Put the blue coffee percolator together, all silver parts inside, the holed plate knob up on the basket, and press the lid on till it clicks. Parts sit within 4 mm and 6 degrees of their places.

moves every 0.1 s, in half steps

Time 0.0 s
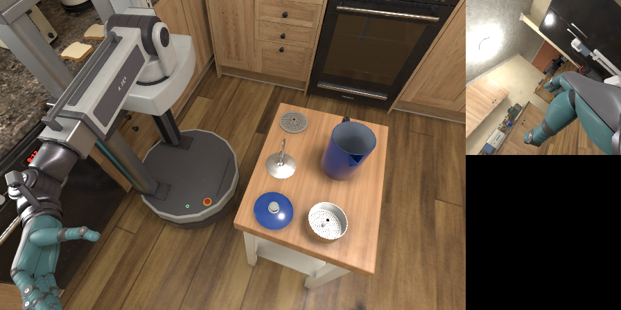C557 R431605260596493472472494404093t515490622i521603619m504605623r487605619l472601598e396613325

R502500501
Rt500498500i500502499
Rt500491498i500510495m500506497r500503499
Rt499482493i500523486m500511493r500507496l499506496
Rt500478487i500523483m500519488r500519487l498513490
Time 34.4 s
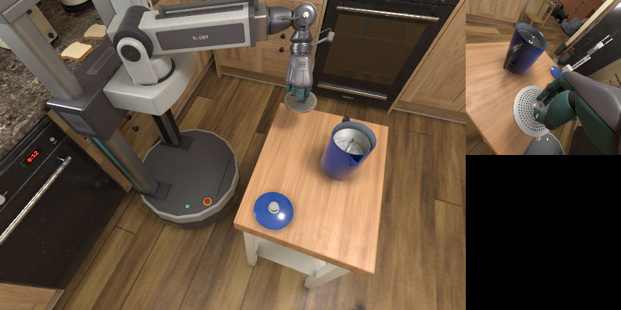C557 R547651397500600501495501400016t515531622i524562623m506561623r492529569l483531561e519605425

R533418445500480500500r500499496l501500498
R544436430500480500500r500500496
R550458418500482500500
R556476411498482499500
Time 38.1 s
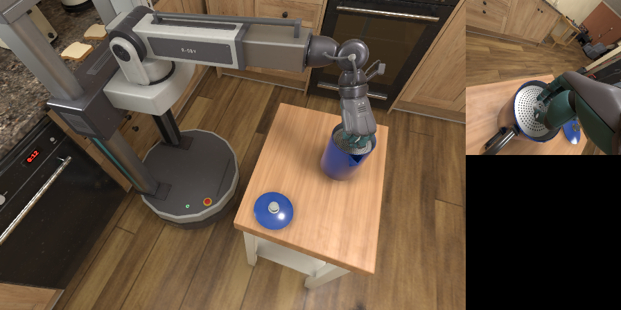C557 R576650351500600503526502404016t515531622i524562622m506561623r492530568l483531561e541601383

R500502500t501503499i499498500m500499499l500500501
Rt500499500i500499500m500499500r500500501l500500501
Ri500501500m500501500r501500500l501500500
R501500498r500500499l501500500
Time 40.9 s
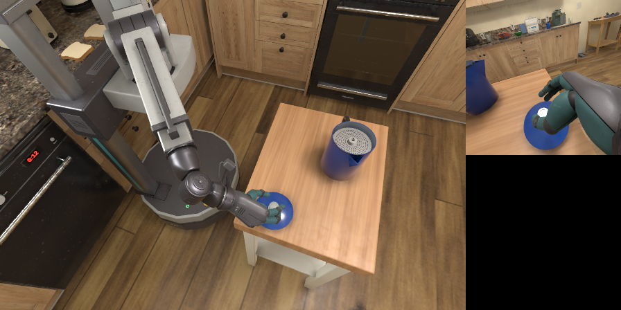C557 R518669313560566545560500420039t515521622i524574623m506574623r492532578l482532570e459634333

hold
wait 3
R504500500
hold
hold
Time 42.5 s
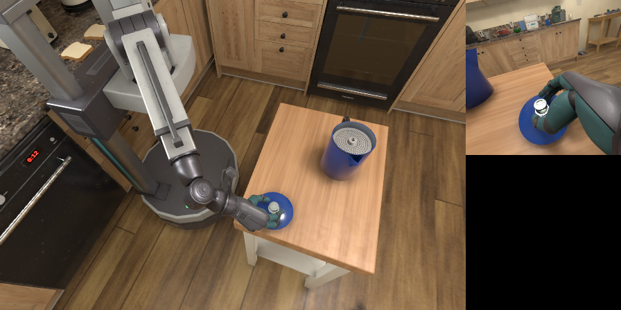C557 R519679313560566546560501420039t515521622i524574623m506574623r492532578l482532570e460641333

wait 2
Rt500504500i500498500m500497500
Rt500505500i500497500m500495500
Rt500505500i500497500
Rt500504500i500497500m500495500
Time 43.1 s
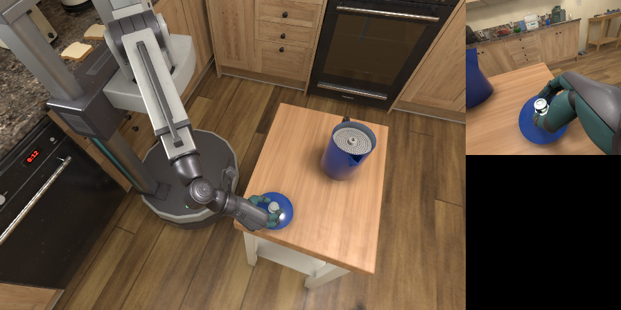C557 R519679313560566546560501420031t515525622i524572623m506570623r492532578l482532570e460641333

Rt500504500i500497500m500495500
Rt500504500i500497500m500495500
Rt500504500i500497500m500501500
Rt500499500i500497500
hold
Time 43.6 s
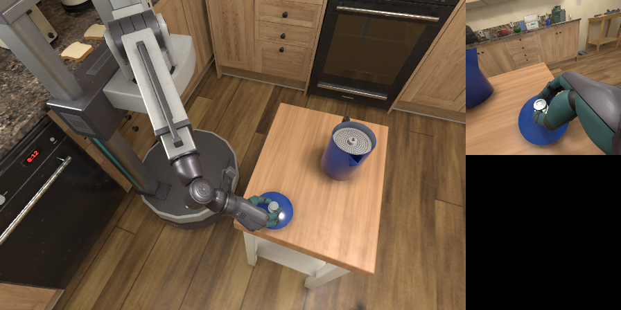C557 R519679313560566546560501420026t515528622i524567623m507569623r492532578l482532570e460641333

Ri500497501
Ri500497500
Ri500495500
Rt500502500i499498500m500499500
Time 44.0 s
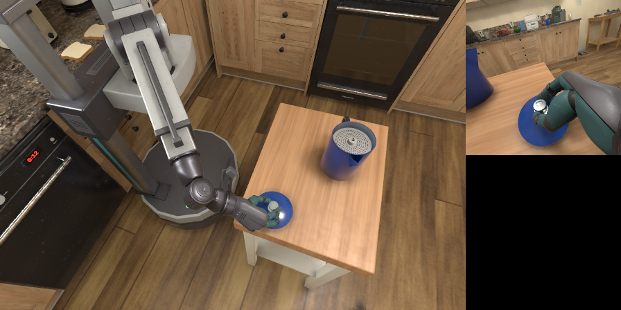C557 R519679313560566546560501420026t515526622i524565623m507569623r492532578l482532570e460641333

Rt501510497i499495499m500495498r500499498l500500499
Rt502515495i498493498m499493497r500499496l501499496
Rt501512497i499494499m500495499l502499496
R503498499t501512497i499492498m500496499r500499496l502499496
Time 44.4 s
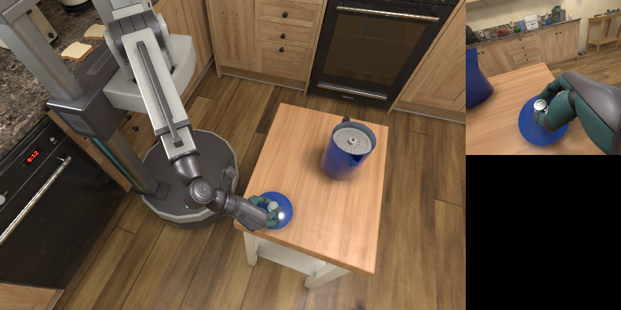C557 R519679313560566546560501420022t515529622i524565623m506566622r492531575l483531567e460641333

R503494499t502514496i499490498m500495499r500499496l502500496
R503478499t502516495i499489498m499493498r500499496l501499496
R502454501t502517495r500499496l501499496
R506428505499502502500t503518494i498489497m500492497r500499496l501499496
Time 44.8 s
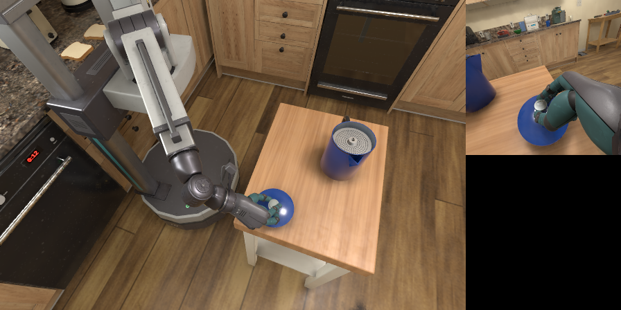C557 R519672313560566546560501420020t514529622i524562623m506566622r492529571l484530562e460637333

R514406509t503520493m500491497r500499496
R524398514t503522492i498489497m500489496r500499496l500500498
R536398522498500499500t503524491i498488497r500499496l500500498
R551406533r500499496
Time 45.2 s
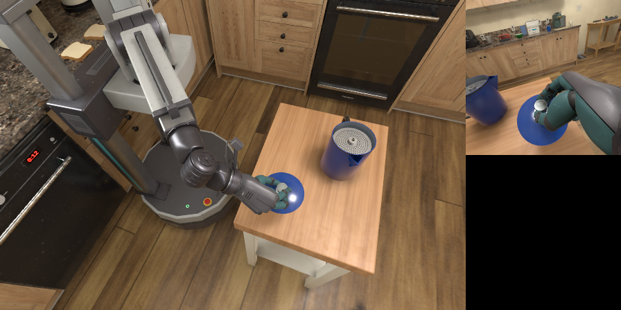C557 R524651317559567544560500420019t514530622i524563623m506566622r492528567l483530558e464620337

R563418544r500500496l500501499
R576434550
R584450556498500499500
R590462558
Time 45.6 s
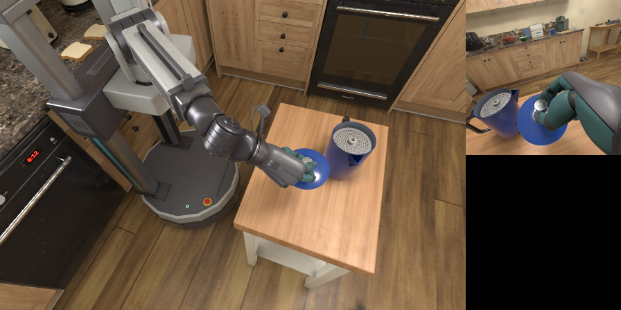C557 R540638328559568543560499420019t514530622i524562623m506566622r492528565l483531557e475608346

R592472562
R594480563500502500500t504523491r500501498l501500500
R594482563
R593484560
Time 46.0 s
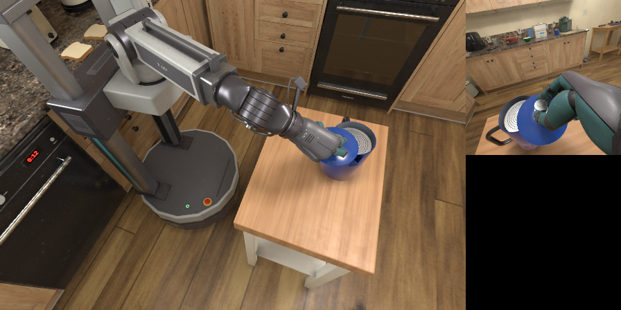C557 R560633341559568542559499419019t514530622i524562623m506566622r492529564l483531557e491604357

R591486559498500499500
R578498550
R555514537
R533522520
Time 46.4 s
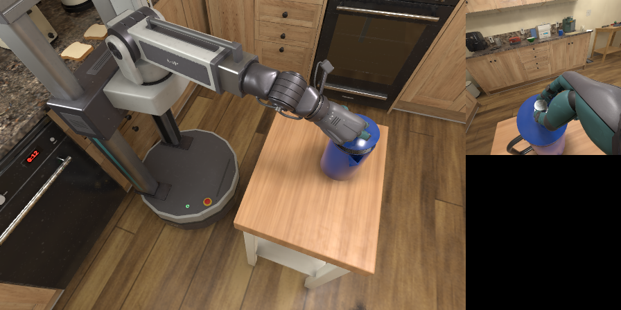C557 R574634351559569542559499419019t515530622i524562623m506566622r493529564l483531557e505603365

R513518506
R502510501
hold
hold
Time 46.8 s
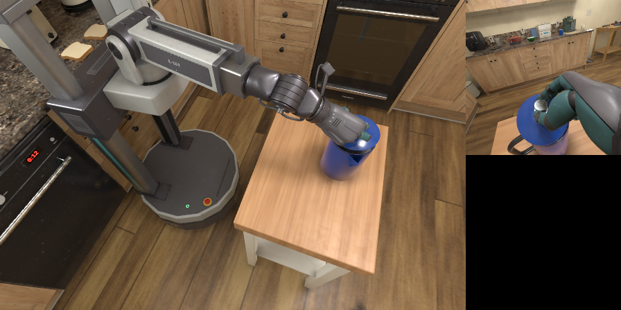C557 R575636352559569542559499419019t515530622i524562623m506566622r493529564l483531557e506605366

hold
hold
hold
R501500498
hold
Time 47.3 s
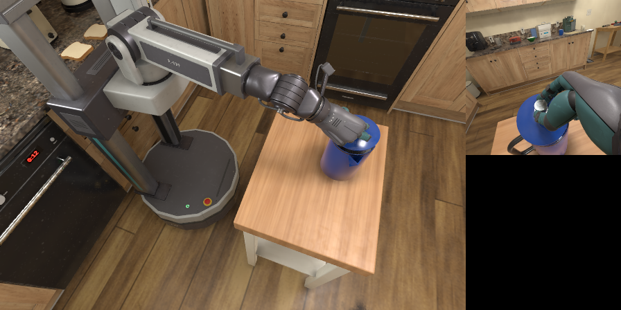C557 R575636352559569542559499419020t515529622i524563623m506565622r493529564l483531557e506605366

hold
R501500498
hold
R501502498499500502500
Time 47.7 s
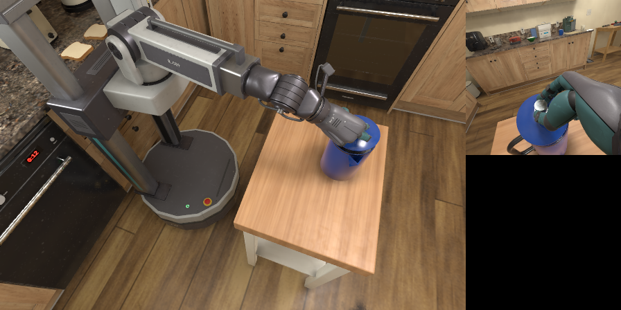C557 R575636351559569542559499419020t515529622i524563623m506565622r493529564l483531557e506605365

R501502498498500504500
R503502499498500504500
R503502499498500504500
R503502499498500504500
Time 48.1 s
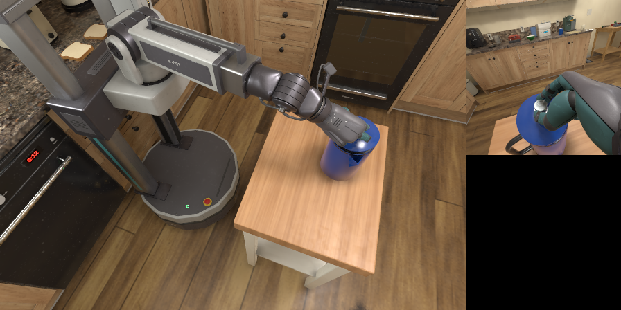C557 R575636351558571541559499419020t515529622i524563623m506565622r493529564l483531557e507605366

R502500496498500504500
R502500496498500504500
R501502498498500504500
R503502499498500504500
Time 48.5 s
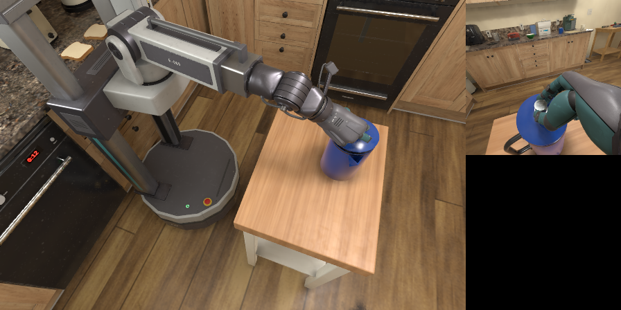C557 R575637351556573540559499419020t515529622i524563623m506565622r493529564l483531557e508604366

R503502499498500504500
R503502499498500504500
R501502498500500504500
R501502498500500504500
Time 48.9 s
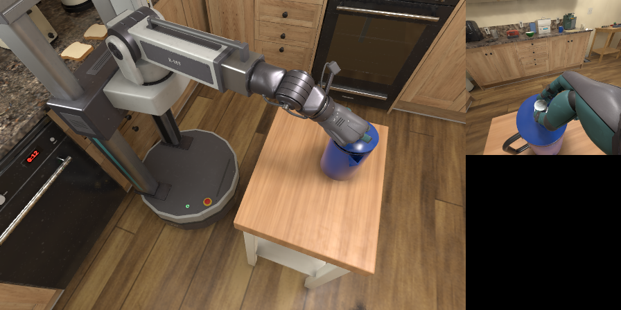C557 R575637351554575539559501419020t515529622i524563623m506565622r493529564l483531557e509604366

R503506499
R503508499t502523491i497486496
R501510498
R501510498
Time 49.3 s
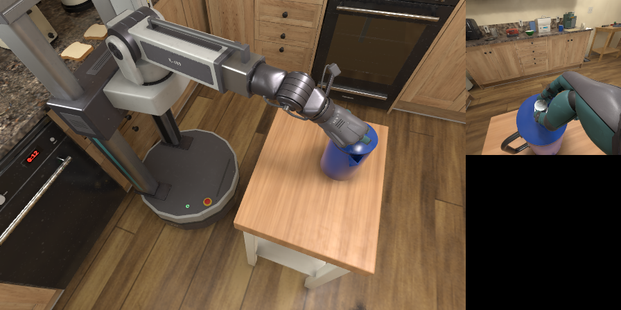C557 R575639351553575539559501419020t514529622i523563623m506565622r493529564l483531557e509605366

R500512500
R500512500
R501514498499500502500
R503518499
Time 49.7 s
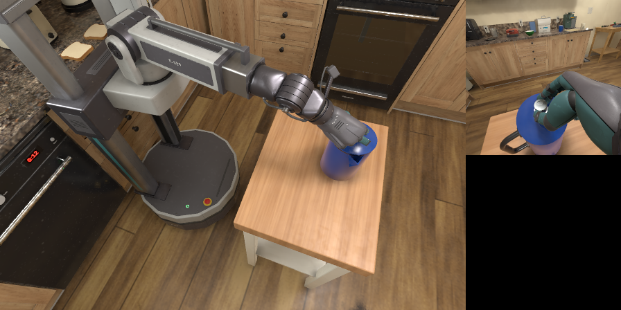C557 R575640351553575539559500419020t515529622i524563623m506565622r493529564l483531557e509606366

R503520499
R503524499t502524490i498487496
R503528499
R503530499
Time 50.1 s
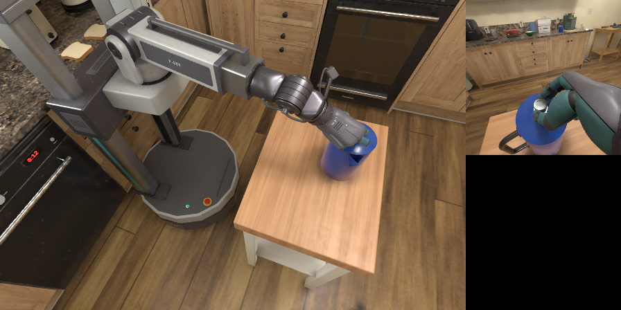C557 R575641351554575539559499419020t517529622i524564623m507565621r493529564l483531557e509607365

R504502497500500500500
R503500499501500503500
hold
hold
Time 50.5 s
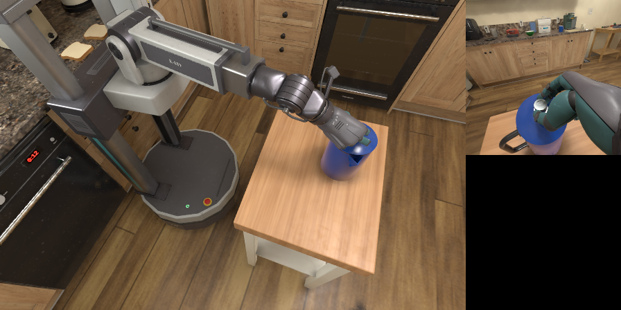C557 R575640351553575539559500419020t516529621i524564623m506565622r493529564l483531556e509606366

R501504498
hold
Rt501518494i498490498m500492497
R500506500t500506498i499497499m500497499r500500499
Rt500499500i500501500m500501500r499500500
Rr499500500
R503504499t500499500m500501500r500500499
R503502499t500499500i500501500r500500499
R501498498t500497500i500503500m500503500
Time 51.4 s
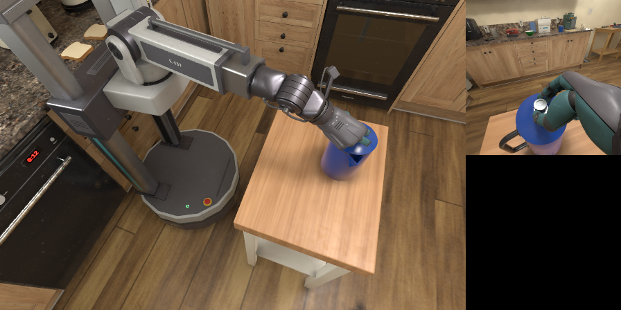C557 R575640351553575539559500419024t517527622i524566623m507567622r492529565l483531557e509606366

R500490500t499493500i500508500m499508501r500500503l500500503
R502478501t499490500i500510500m499512501r499501507l499500509
R500454500t499492500i500509500m500509501r499501505l499500507
R495434502m500504500r499500503l500500506
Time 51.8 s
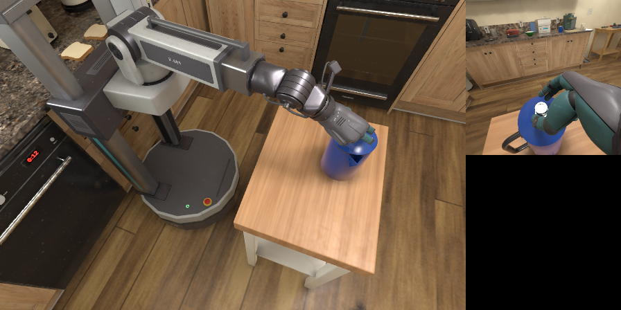C557 R575635351553575539559500419043t515519622i524576623m506577623r492529571l482531563e509602366

R477422511r500501503l500501506
R459420520
R450428525r500501503l500502505
R453444524r500501503l500501502
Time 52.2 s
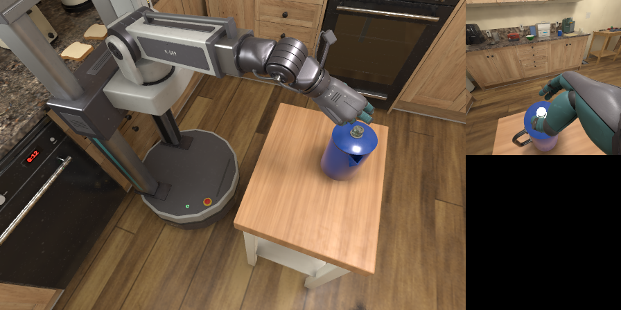C557 R568619355553575538559500419046t515517622i524578623m506578623r492531575l482531568e502589370

R465462517r499501503l500501502
R478478509l500501502
hold
hold
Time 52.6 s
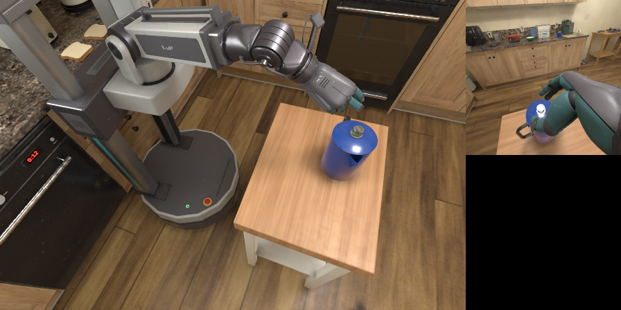C557 R562613357553575539559500419046t515517622i524578623m506578623r491532578l481532570e497584372

R503500499l501500501
hold
hold
hold
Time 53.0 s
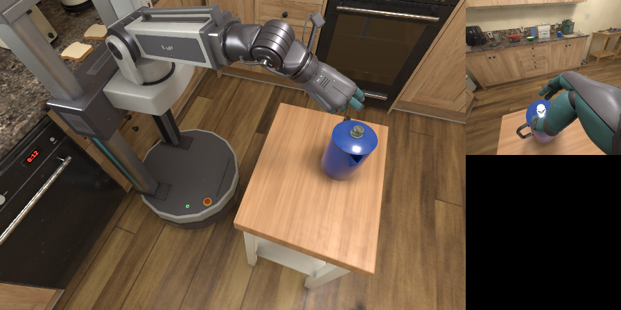C557 R562613357553575539559500419046t515517622i524578623m506578623r491532578l482532570e497584372

hold
hold
hold
hold
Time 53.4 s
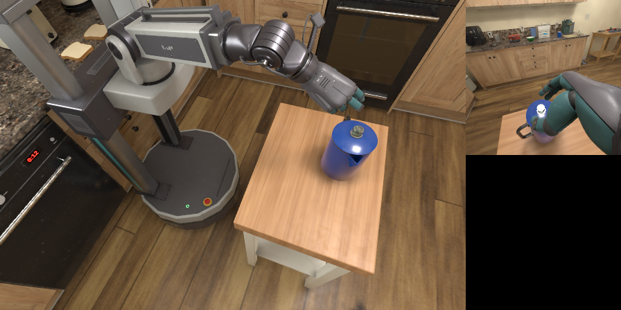C557 R562613357553575539559500419046t515517622i524578623m506578623r491532578l482532570e497584372

done
